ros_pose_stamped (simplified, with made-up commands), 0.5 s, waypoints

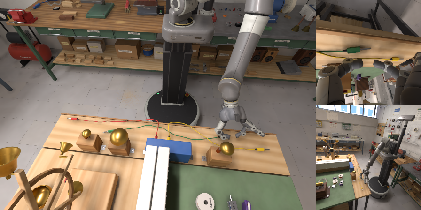R 632 278 35, 52 23 -82, -18 97 16, 25, tips 0 -26 158, 30 124 157, 0 23 160, -30 125 157. Base. Camera 999 -61 760, -60 -6 -80, -8 100 -1
pose: {position: {x: 0.6324, y: 0.2781, z: 0.0354}, orientation: {x: -0.062, y: 0.953, z: 0.104, w: 0.278}}
gripper: {position: 0.0254}
thumb: {thumb_x: 0.0000, thumb_y: -0.0256, thumb_z: 0.1576}
index: {index_x: 0.0303, index_y: 0.1242, index_z: 0.1570}
middle: {middle_x: 0.0000, middle_y: 0.0231, middle_z: 0.1598}
ring: {ring_x: -0.0303, ring_y: 0.1247, ring_z: 0.1570}
base: {forward: 0.0000, left: 0.0000, turn_left: 0.000}

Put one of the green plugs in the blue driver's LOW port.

pose: {position: {x: 0.6269, y: 0.2592, z: 0.0400}, orientation: {x: -0.308, y: 0.906, z: 0.150, w: 0.248}}
gripper: {position: 0.0255}
thumb: {thumb_x: 0.0000, thumb_y: -0.0262, thumb_z: 0.1581}
index: {index_x: 0.0303, index_y: 0.1238, index_z: 0.1570}
middle: {middle_x: 0.0000, middle_y: 0.0230, middle_z: 0.1599}
ring: {ring_x: -0.0303, ring_y: 0.1240, ring_z: 0.1571}
base: {forward: 0.0006, left: 0.0000, turn_left: 0.000}
